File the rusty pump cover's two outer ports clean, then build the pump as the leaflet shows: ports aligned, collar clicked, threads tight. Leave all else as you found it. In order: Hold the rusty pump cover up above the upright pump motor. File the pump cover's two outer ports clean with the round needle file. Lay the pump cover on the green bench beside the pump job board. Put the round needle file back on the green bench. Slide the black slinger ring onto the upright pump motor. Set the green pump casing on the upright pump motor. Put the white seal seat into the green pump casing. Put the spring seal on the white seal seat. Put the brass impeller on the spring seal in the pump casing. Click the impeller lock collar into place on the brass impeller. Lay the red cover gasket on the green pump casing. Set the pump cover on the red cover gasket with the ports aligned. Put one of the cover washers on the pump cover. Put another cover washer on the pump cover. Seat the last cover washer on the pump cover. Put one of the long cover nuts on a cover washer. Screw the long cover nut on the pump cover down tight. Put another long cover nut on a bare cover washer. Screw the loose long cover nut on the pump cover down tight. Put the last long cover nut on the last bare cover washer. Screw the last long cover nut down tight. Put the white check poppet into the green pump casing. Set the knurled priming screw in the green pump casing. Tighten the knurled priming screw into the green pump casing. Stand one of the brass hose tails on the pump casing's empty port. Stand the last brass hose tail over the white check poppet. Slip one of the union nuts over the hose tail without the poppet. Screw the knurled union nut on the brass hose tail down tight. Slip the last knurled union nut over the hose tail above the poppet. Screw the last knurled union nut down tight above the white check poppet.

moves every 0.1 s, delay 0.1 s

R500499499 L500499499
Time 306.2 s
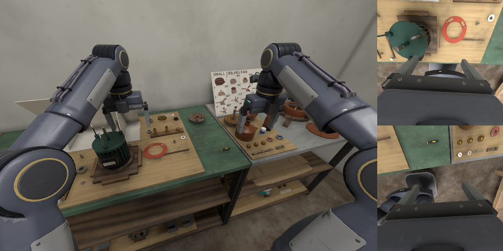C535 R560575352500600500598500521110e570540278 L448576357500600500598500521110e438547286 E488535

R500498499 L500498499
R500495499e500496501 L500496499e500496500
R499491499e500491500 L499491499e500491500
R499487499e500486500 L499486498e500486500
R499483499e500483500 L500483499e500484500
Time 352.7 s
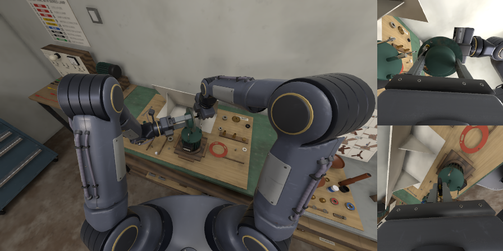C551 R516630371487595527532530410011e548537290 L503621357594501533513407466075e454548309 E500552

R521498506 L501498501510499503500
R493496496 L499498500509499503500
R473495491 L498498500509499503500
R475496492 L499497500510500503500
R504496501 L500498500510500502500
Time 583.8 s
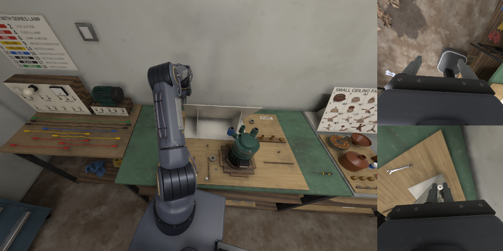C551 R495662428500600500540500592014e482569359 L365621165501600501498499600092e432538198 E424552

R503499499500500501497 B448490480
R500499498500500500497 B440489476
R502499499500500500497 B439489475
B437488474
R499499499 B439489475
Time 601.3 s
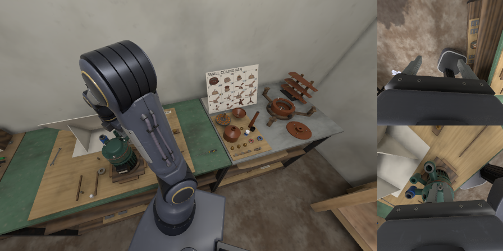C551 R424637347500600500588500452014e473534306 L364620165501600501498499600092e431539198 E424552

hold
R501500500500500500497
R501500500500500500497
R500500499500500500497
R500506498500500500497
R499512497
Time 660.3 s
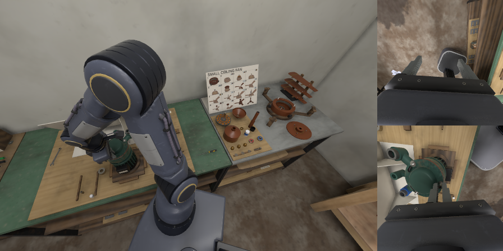C551 R418642323495599516543516411010e478532302 L364620165501600501498499600092e431539198 E424552

R502499500501499500510
R502499500501499500506
hold
hold
R501500499500496499500
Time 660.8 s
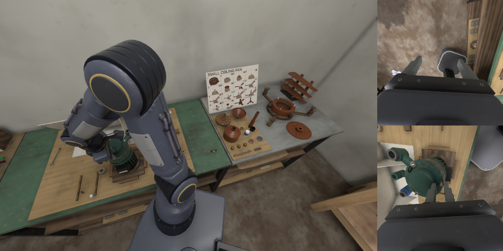C551 R418642323495599517544517412016e478532302 L364620165501600501498499600092e431539198 E424552

R500500500501478496500
R500500500502458493500
R501499500503448492500
R501499500503446491500
R501499500503447491500
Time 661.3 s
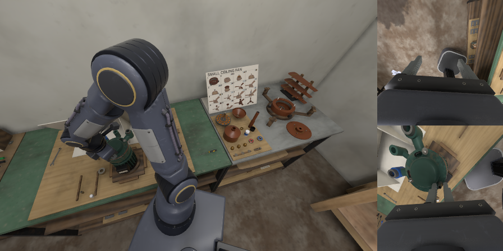C551 R417642323495598517592511462016e479533306 L364620165501600501498499600092e430539198 E424552

R501500500502445491500
R501500500502446491500
R501499500503446491500
R501499500503447491500
R502500499502447491500
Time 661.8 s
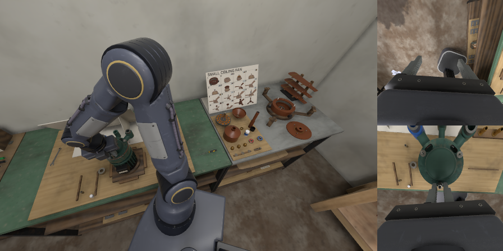C551 R417642323495598517582494557016e480533310 L364620165501600501498499600092e431539198 E424552

R501500500502447491500
R501499500503446491500
R501499500503445491500
R501499499503446491500
R501500500503446491500
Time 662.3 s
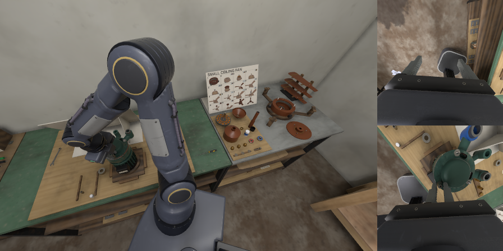C551 R418642323495598517496483598016e481534313 L364620165501600501498499600092e431539198 E424552

R501500500503446491500
R501499500503447491500
R501499500503446491500
R501499500503445490500
R501500499503446490500
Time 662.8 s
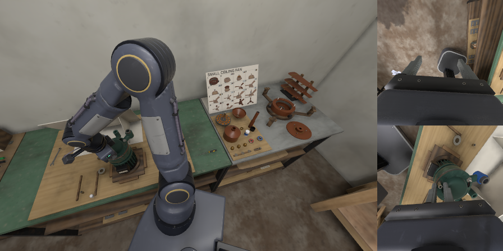C551 R418642323495598517413488549016e481535315 L364620165501600501498499600092e431539198 E424552

R501500499502446491500
R501499500502446491500
R501499500503446491500
R501499500503445491500
R501500500502446491500
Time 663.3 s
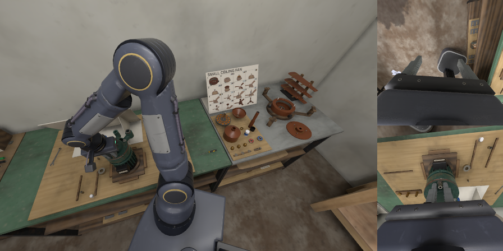C551 R418642323496598517417506444016e482535317 L364620165501600501498499600092e431539198 E424552

R501500500502450492500
R501499500502468495500
hold
hold
R501500500500500500484
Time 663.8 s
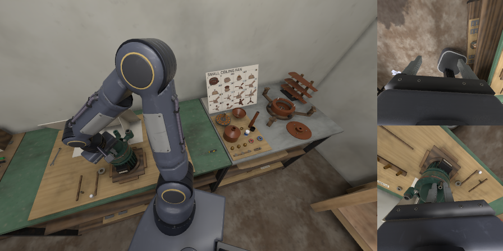C551 R418642323496598517444512418016e482535318 L364620165501600501498499600092e431539198 E424552

hold
hold
hold
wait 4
R501499500500504501500
R501499500499522504500
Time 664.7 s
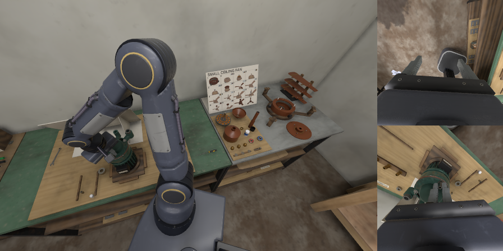C551 R417642323495598517444511418010e482535318 L364620165501600501498499600092e431539199 E424552

R501499500498542507500
R501499500498552508500e498498494
R501499500498554509500
R502499500498553509500
R502499500497554509500
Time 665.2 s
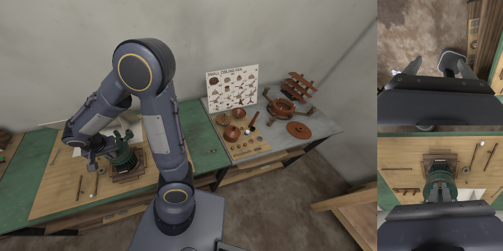C551 R417642323495598517401498484009e482535316 L364620165501600501498499600092e431539199 E424552

R502499500497553509500
R502499500498553509500
R502499500498553510500
R502500500498554510500
R502500500497555510500
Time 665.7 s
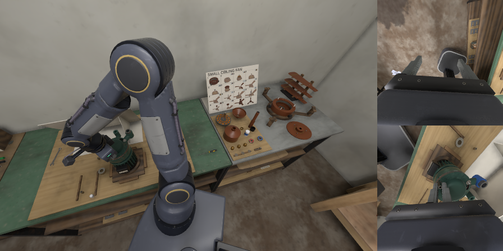C551 R417642323495598517433484573010e482534314 L364620165501600501498499600092e431538198 E424552

R502500500497554509500
R502500500498553509500
R502500500498555509500
R502500500497555509500e497498492
R502500500497553509500
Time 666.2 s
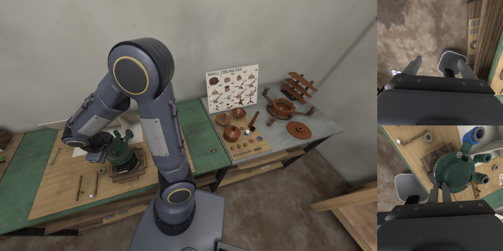C551 R417641323495598517528485595010e481534312 L364620165501600501498499600092e431538198 E424552

R502500500498554509500
R502500500498554509500
R502500499497554509500
R502500499497553509500
R502500499497553509500
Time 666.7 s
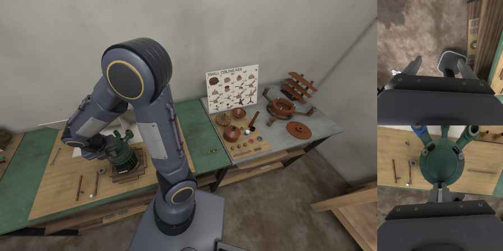C551 R417642323495598517596500528009e480533309 L364620165501600501498499600092e431539198 E424552

R502500499497554509500
R502499499497553509500
R502499499497554510500
R502499499498553510500
R502499499498550509500
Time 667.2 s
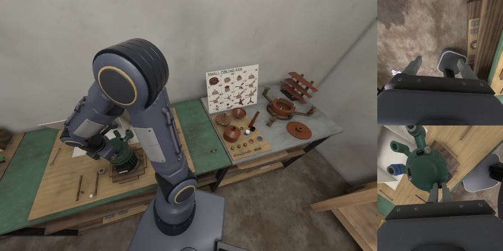C551 R418642323496599516574514435010e479532304 L364620165501600501498499600092e431538198 E424552

R502499499499531506500
R501499500500512502500
R501499500500502500500
hold
R501499500500500500510
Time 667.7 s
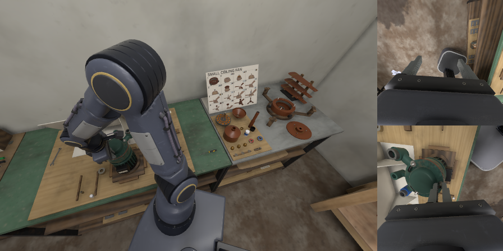C551 R417642323496599517544517412010e478532303 L364620165501600501498499600092e431539198 E424552

R502499500500500500506
hold
hold
R500500499501496500500
R500500499501478497500
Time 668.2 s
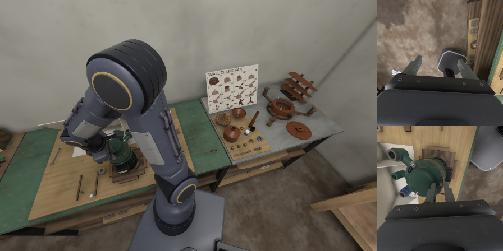C551 R417642323496598517546517413016e478532303 L364620165501600501498499600092e431539198 E424552

R501500500502458493500
R502499501503448491500
R501499500503446491500
R501499500502446491500
R501500500502446491500
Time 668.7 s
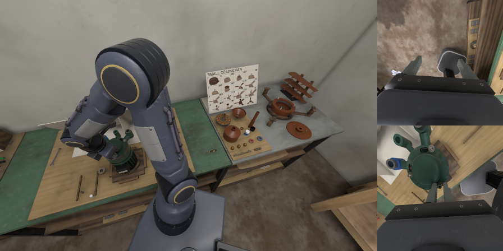C551 R418642323495598517599506492016e480533308 L364620165501600501498499600092e431539199 E424552

R501499500502446491500
R501499500503447491500
R501499500503446491500
R501500499503447491500
R501500499502447491500
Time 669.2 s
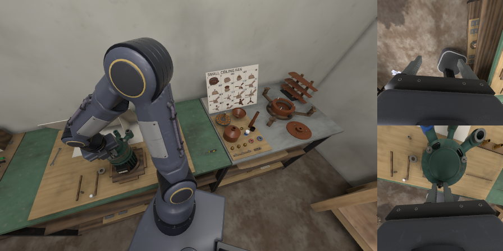C551 R417642323495598517568491573016e481534311 L364620165501600501498499600092e431539198 E424552

R501499500502447491500
R501499500503446491500
R501500500503446491500
R501500500503446491500
R501499500503446491500
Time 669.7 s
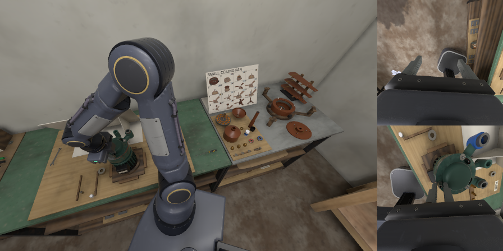C551 R417642323495598517475483595016e481534314 L364620165501600501498499600092e431539198 E424552

R501499500503447491500
R501500500503446491500
R501500500503446491500
R501499499502446491500
R501499500502446491500
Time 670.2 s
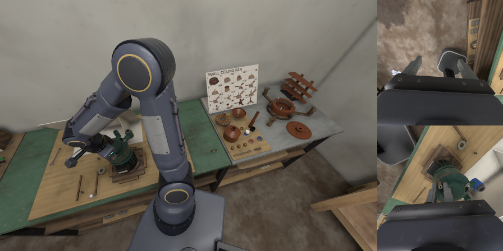C551 R418642323495599516405490530016e482535316 L364620165501600501498499600092e431539198 E424552

R501499500503446491500
R501500500503445491500
R501500500503447491500
R501499500503447491500
R501499500503449492500
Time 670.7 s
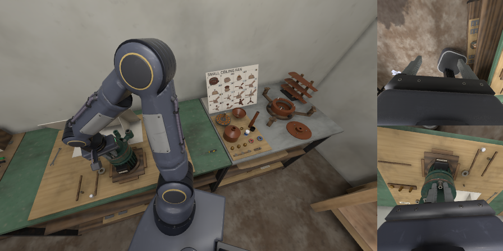C551 R417642323496598517423507436016e482535317 L364620165501600501498499600092e431539198 E424552

R501499500501469495500
R501499499500488498500
hold
R501500500500500500485
hold
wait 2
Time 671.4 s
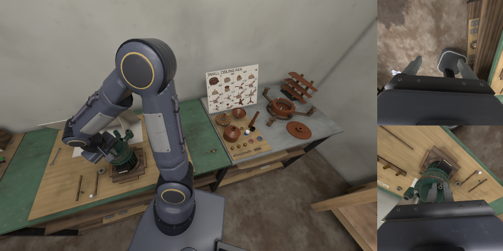C551 R418642323496599516445511417016e482536318 L364620165501600501498499600092e431539198 E424552

hold
hold
R501499500500504501500
R501499500499522504500e499498495
R501499500499542507500
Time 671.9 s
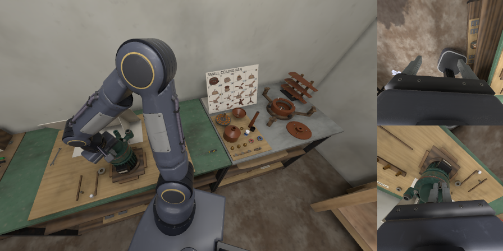C551 R417642323495599516434509425009e482535317 L364620165501600501498499600092e431539198 E424552

R501499500498552508500
R502499500498555509500
R502499500498554509500
R502499500497553509500
R502499500497555510500
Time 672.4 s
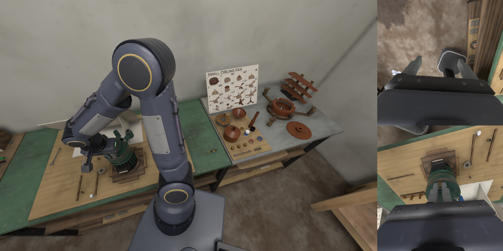C551 R417642323496598517400495503009e482535315 L364620165501600501498499600092e431539199 E424552

R502499500498553509500
R502500500498554509500
R502500500497554509500
R502500500497554510500
R502500500498554509500
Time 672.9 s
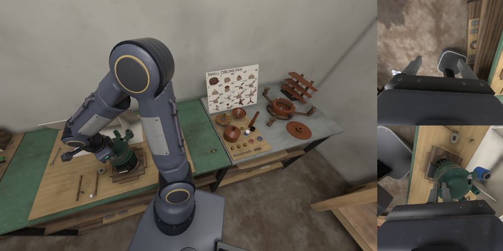C551 R417642323495599516450484585010e481534314 L364620165501600501498499600092e431539198 E424552

R502500500498554509500
R502500500498554509500
R502500500497555509500
R502500500497555509500
R502500500498554509500
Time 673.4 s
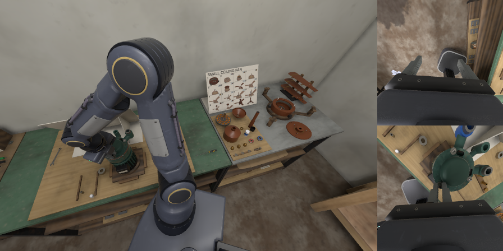C551 R417642323495599516547488587009e481534312 L364620165501600501498499600092e431539198 E424552

R502500500498553509500e497498491
R502500500497553509500
R502500500497553509500
R502500500497553509500
R502499500497554509500
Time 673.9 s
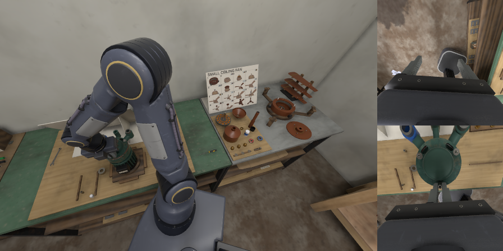C551 R417642323495598517600505498009e480533308 L364620165501600501498499600092e431539198 E424552

R502499500498553509500
R502499500498554509500
R502499500498553510500
R502499500498551509500
R502499500499532506500
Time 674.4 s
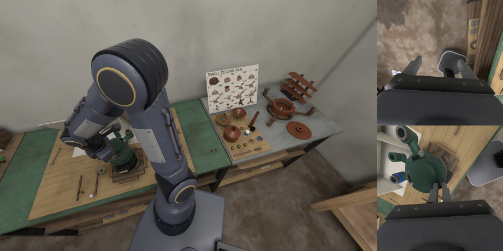C551 R418642323495598517561516422010e479532304 L364620165501600501498499600092e431538198 E424552

R502499500500512502500
R501499500500502501500
hold
R502500500500500500510
R502500500500500500507
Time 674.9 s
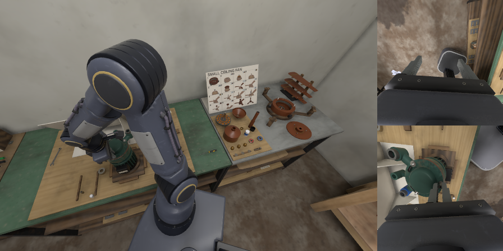C551 R417642323495599516544517412010e478532303 L364620165501600501498499600092e431539198 E424552

hold
hold
hold
hold
R500499500501496499500
R500499500501478496500
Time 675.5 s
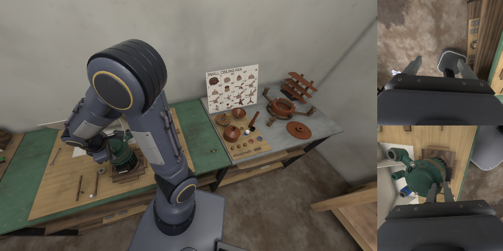C551 R418642323495599517544517412017e478532303 L364620165501600501498499600092e431539199 E424552

R501499500502458493500
R501499500502448492500
R501499499502447491500
R501500499503445491500
R501499500503446491500
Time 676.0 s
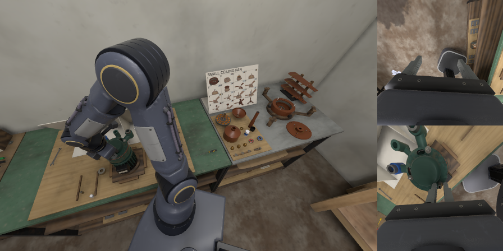C551 R417642323496599517595509471017e480533308 L364620165501600501498499600092e431539198 E424552

R501499500503446491500
R501500500502447491500
R501500500502447491500
R501499500503446491500
R501499500503446491500
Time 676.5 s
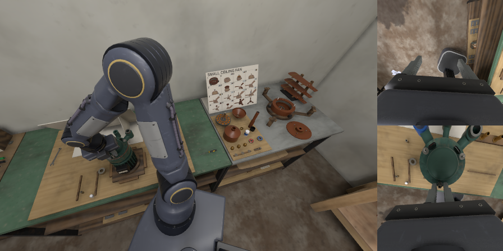C551 R417642323495598517576493565017e481534311 L364620165501600501498499600092e431539198 E424552

R501500500502446491500
R501500500502446491500
R501499500503447491500
R501499499503446491500
R501499499503447491500
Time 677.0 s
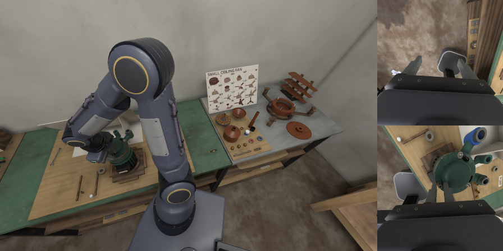C551 R417642323495598517485483597017e481534314 L364620165501600501498499600092e431539198 E424552

R501500500503447491500
R501500500503447491500
R501499500502446491500
R501499500502447491500
R501499500503447491500
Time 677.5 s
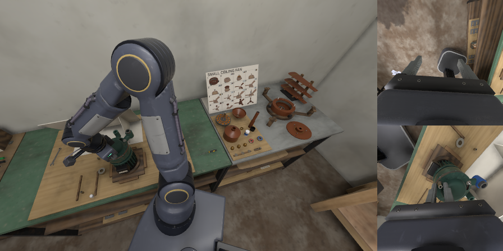C551 R417642323495599516409489539017e482535316 L364620165501600501498499600092e431539198 E424552

R501500500503446491500
R501500500503446491500
R501499500502447491500
R501499499502446491500
R501500500502450492500
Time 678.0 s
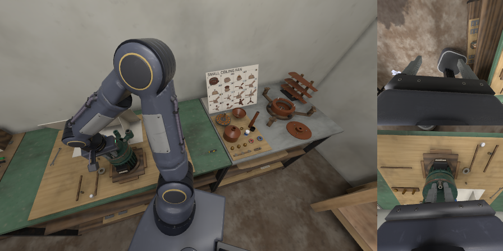C551 R417642323496599516417506445017e482535317 L364620165501600501498499600092e431539198 E424552

R501501500502467495500
R501501500e498499497
hold
hold
hold
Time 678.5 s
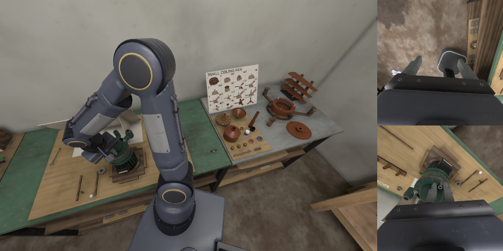C551 R417642323495598517444511418017e481535317 L364620165501600501498499600092e431539198 E424552

R501500500500500500484
hold
hold
hold
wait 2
R501499500499512502500
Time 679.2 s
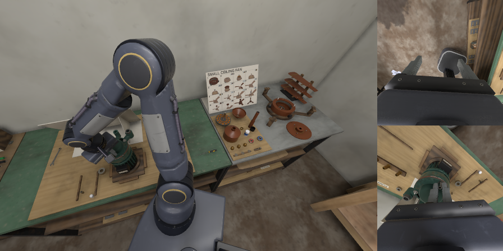C551 R417642323495599517444511418010e481535317 L364620165501600501498499600092e431539198 E424552

R501499500499532505500
R501499500498547508500
R502499500498552509500
R502499500498552509500
R502499500498552508500
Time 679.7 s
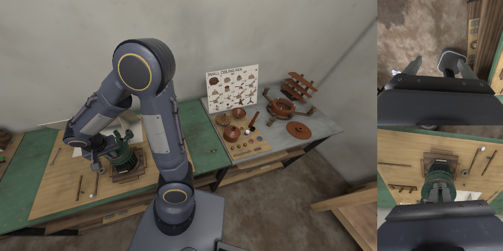C551 R417642323495598517404500472009e481535316 L364620165501600501498499600092e431539198 E424552

R502499500497554509500
R502499500497553509500
R502499500498552510500
R502499500498553509500
R502500500497553509500
